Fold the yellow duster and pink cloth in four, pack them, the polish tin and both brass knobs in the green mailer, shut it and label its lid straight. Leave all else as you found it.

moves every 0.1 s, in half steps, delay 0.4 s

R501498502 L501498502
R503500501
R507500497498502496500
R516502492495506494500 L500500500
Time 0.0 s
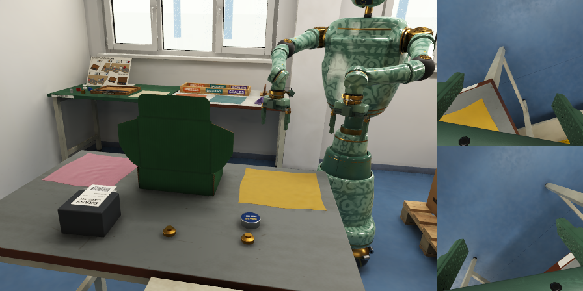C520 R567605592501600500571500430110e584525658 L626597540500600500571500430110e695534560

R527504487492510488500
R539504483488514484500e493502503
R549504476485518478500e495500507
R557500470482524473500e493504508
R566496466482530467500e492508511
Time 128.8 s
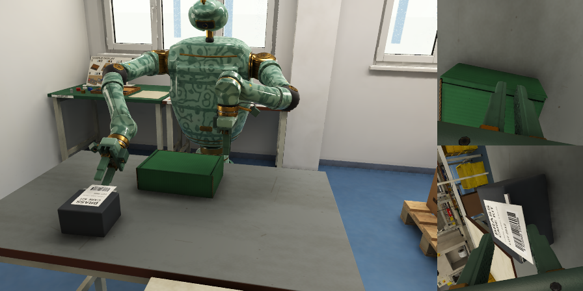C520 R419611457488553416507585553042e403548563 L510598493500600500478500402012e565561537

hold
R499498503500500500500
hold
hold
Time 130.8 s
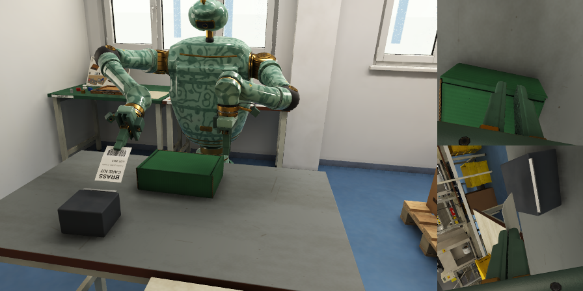C520 R434588472486553416508585552000e396531567 L510598493500600500478500402012e565561537

R580502579e544492481
R580502579500504500500e552494479
R580502579e557498479
R573502573500504500500e564498480
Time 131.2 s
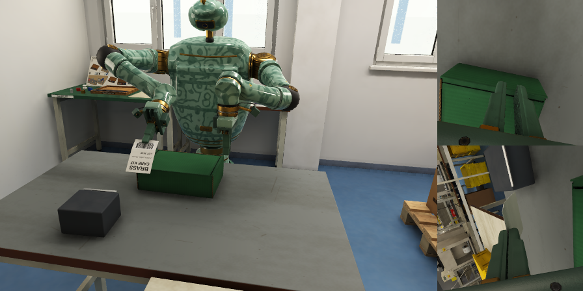C520 R451589489484553416509585552000e400531565 L510598493500600500478500402012e565561537

R564502562
R544500541
R522500523
R509500509
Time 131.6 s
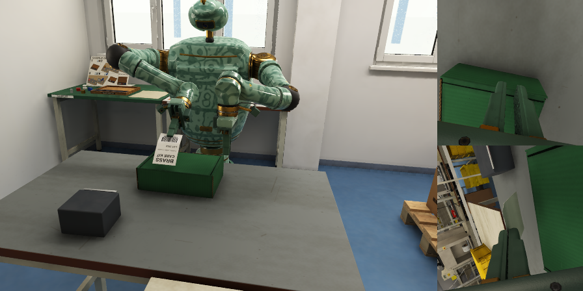C520 R467589505482553417510585552000e412529561 L510598493500600500478500402012e565561537

hold
hold
hold
R499508503
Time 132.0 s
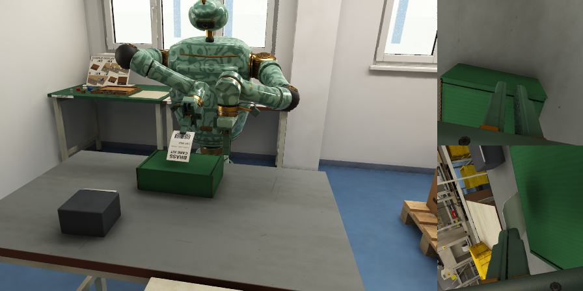C520 R473589511482553417510585552000e418529559 L510598493500600500478500402012e565561537

R501518506
R502532508 L494500501
R503544510 L482500504
R503550514 L454502507
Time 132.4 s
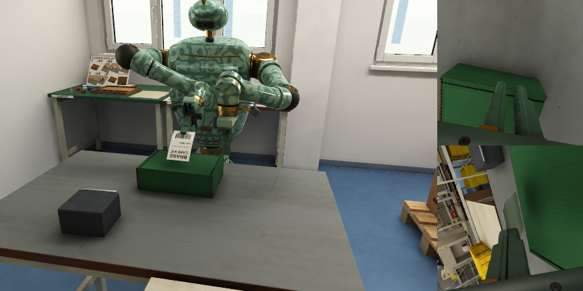C520 R473590511482553417510585552000e418530559 L510598493500600500478500402012e565561538

R503546516 L427504511
R501540515 L407506514500498500500
R502534513 L396508515
R501530511e508516498 L401514515
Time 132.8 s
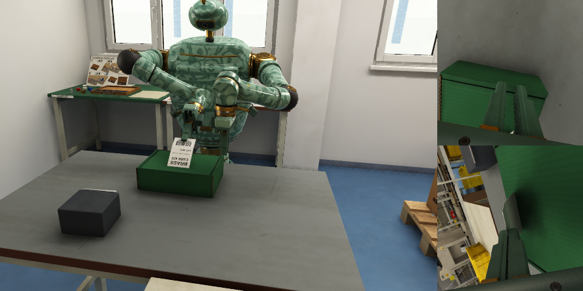C520 R474599513482553417510585552000e420536558 L506599493500600500478500402012e561561537

R502524508e508510498 L409518515
R501514506 L427526515
R502506504 L445534515
R501502502 L464536513
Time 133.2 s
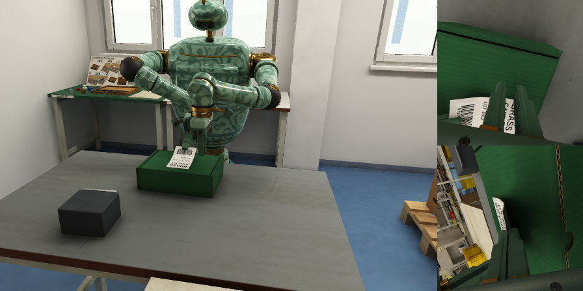C520 R474607515482553417510585552000e422541557 L485601496500600500479500402012e543560537

R501500502 L479534508
L491526504
L499516503
L501510502
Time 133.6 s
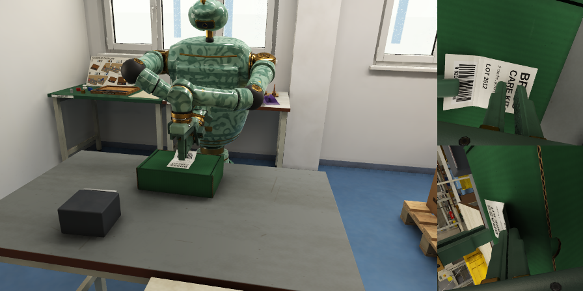C520 R474609516482553417510585552000e423542557 L472608499500600500479500402012e531562540

hold
hold
hold
R501498502500500500515
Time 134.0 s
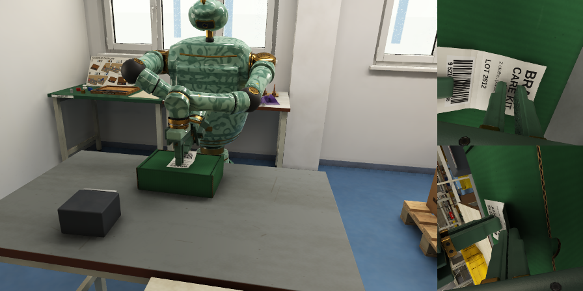C520 R474609516482553417511585552000e423542557 L471611499500600500479500402012e530564541

R501496502
R503494505
R502492508
R501488520
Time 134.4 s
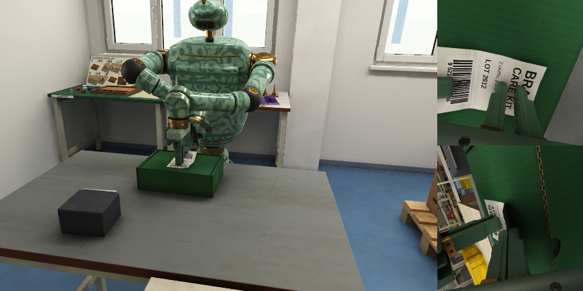C520 R474609516482553417511585551015e423542557 L471611500500600500479499402012e530564541

R497488526
R486488527
R471488527
R449486523 L501504502
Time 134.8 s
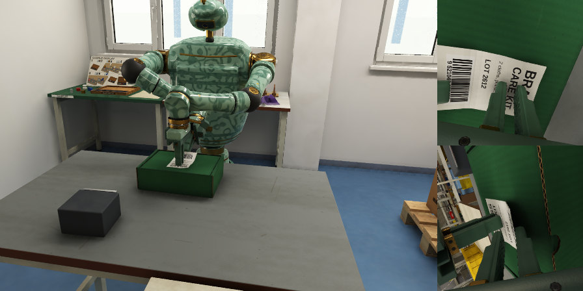C520 R475607518482553417511585552015e423542557 L471611500500600499479499402012e530564541

R433484517 L502498504
R418482511e426470522 L502484508
R410478506500502500512 L504472513
R402472503 L506470526
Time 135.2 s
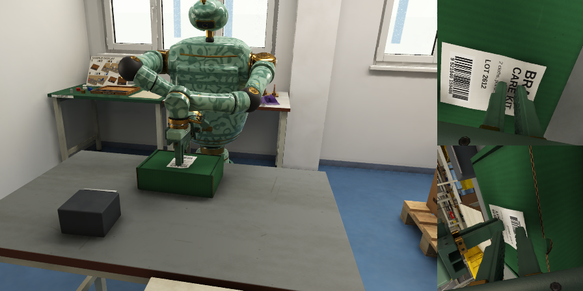C520 R467604524482553417511585552015e417539558 L471611500500600500479500402012e530564541

R398472501500500500528e387486564 L508480539
R400474500e380506578 L511494546
R407476501500500500505e396510584 L509508547
R431480500e429500565 L509522536
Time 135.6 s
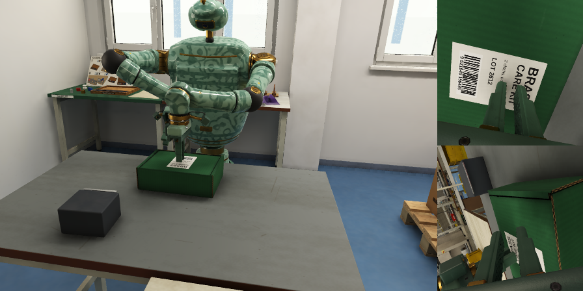C520 R449600525482553417511585552027e398533566 L472607503500600500479500402012e533563539

R460486500e460502542 L504524522
R484496499e483510519 L503524512
R496498500 L502518504e499518507
L501510502e498514505
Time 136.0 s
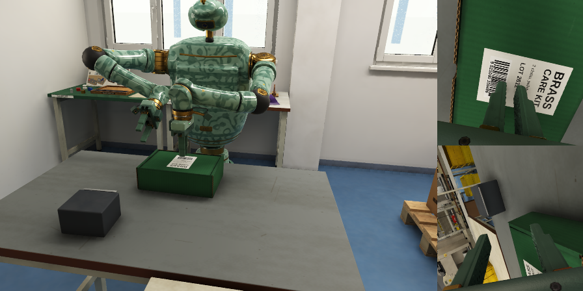C520 R430595525482553417511585551050e377533582 L473608511500600499479499402012e540566539

hold
R500500500
hold
hold
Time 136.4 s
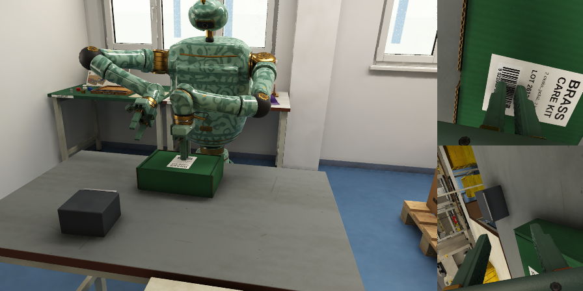C520 R428594525482553417511585551050e374534585 L474612512500600499479499402012e540569540

hold
L501494502
L501482502
L507462501
L520446499500500500515
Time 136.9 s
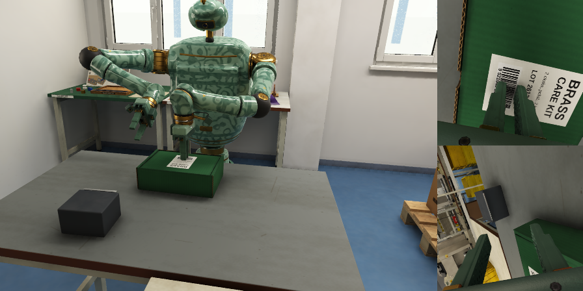C520 R428594525482553417511585551050e374534585 L474612512500600499479499402012e540569540

L546448493
L573456489500500500515
L594464488
L603468488502500499509e591486500
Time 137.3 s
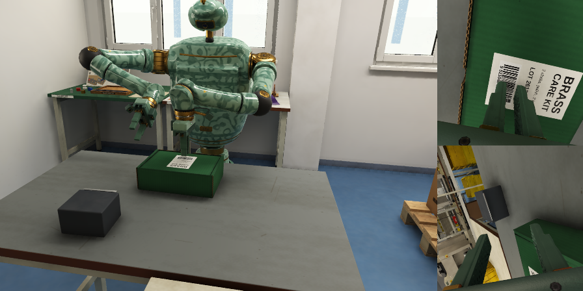C520 R428594525482553417511585551050e374534585 L477603512500600499479499402027e542565538

L607470486
L607472486
L607472486
L600472487
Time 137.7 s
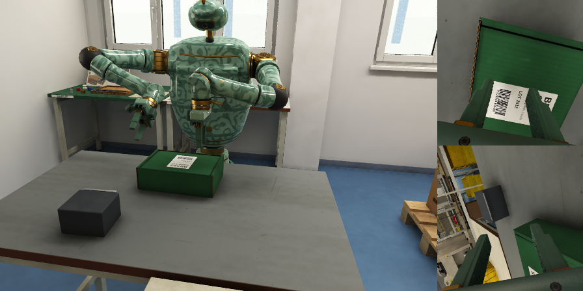C520 R428594525482553417511585551050e374534585 L494596510500600499479499402051e559560536

L580478490
L553484494e536496514
L527492496
hold
